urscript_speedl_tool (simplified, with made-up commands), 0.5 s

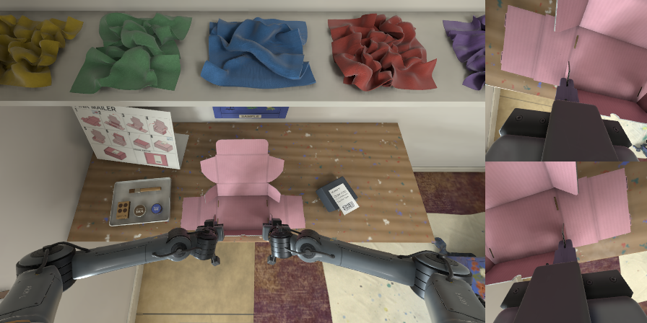R 120 864 59, 0 94 33, 100 2 -5, 2. L -116 865 55, 0 94 33, 100 -3 9, 2. Base. Camera 937, 0 93 36, 100 0 0

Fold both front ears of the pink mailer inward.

right: speedl(in_tool([0.000, 0.005, 0.002, 0.01, 0.01, 0.11]), a=5)
right: rq_move(255)
left: speedl(in_tool([0.000, -0.004, 0.000, 0.01, 0.00, -0.10]), a=5)
left: rq_move(255)
set_base([0.000, 0.000, 0.000])
